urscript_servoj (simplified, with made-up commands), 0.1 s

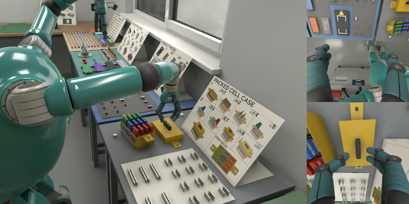R joints 116 26 -100 58 111 -74 48, 588 -2 82, 0 0 -100, 100 6 0, 40, tips 0 -29 146, 12 28 147, -12 28 147. L joints 141 98 -83 104 -58 116 -48, 371 356 404, 0 0 -100, 0 -100 0, 126, tips 0 75 145, 12 -74 147, -12 -74 147. Torso joints 433. Base. Camera 114 -907 696, 35 81 -46, 92 -38 5
right: servoj([2.0324, 0.4480, -1.7534, 1.0041, 1.9431, -1.2851, 0.8423])
right: rq_move(174)
right: set_thumb([0.000, -0.029, 0.146])
right: set_index([0.012, 0.028, 0.147])
right: set_middle([-0.012, 0.028, 0.147])
left: servoj([2.4547, 1.7176, -1.4412, 1.8199, -1.0178, 2.0171, -0.8300])
left: rq_move(0)
left: set_thumb([0.000, 0.075, 0.145])
left: set_index([0.012, -0.074, 0.147])
left: set_middle([-0.012, -0.074, 0.147])
set_torso([0.433])
set_base([0.000, 0.000, 0.0000])

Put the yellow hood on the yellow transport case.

right: servoj([2.0202, 0.4384, -1.7539, 0.9923, 1.9385, -1.2792, 0.8475])
